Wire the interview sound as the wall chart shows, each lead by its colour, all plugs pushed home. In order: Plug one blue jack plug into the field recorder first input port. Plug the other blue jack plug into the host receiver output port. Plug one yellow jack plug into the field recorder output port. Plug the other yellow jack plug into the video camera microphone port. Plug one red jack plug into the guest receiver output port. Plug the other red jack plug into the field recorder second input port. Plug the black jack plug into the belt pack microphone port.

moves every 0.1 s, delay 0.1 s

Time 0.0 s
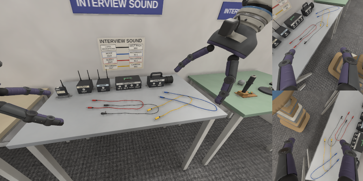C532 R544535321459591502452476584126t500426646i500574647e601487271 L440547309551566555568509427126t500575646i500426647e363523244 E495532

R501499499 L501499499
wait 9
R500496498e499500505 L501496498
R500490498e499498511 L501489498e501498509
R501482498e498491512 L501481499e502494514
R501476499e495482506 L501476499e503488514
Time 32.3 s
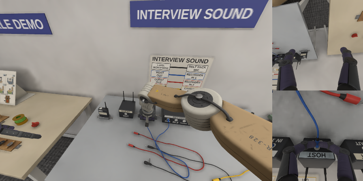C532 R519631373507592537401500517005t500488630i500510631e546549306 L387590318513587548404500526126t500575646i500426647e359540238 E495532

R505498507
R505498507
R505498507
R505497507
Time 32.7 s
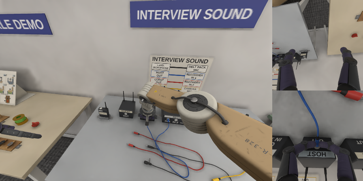C532 R519631374506593537401500517005t500488630i500510631e543550305 L387590319513587548404500526126t500575646i500426647e359540239 E495532

R504498504
hold
R504498501
R503498499
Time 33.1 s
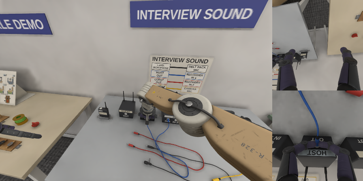C532 R519631376507592537401500517005t500488630i500510631e540551304 L387590319513587548404500526126t500575646i500426647e359540239 E495532

hold
hold
hold
hold
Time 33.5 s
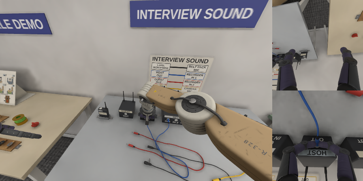C532 R519631375507592538401500517005t500488630i500510631e542550304 L387590318513587548404500527126t500575646i500426647e359540238 E495532

R502498498
R501498497
hold
Rt500514491i500479486
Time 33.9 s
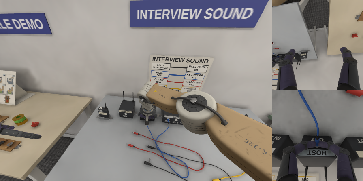C532 R519630375507592538401500517005t500488630i500510631e542550304 L387590318513587548404500527126t500575646i500426647e359540238 E495532

Rt500505497i500492496
R501499498t500499500i500501500
Rt500497500i500503500
Rt500495500i500506500
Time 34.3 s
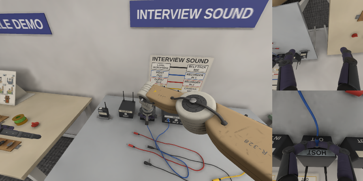C532 R519630375507592538401500517005t500487631i500509631e542550304 L387590318513587548404500526126t500575646i500426647e359540237 E495532

R502499498t500493500i500508500
hold
R503498497t500499500i500503500
hold
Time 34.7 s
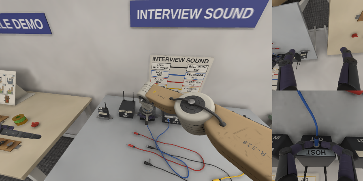C532 R519631375507592538401500517020t500480631i500517631e541550303 L387590318513587548404500527126t500575646i500426647e359540237 E495532

hold
hold
hold
R502496494
R502491492
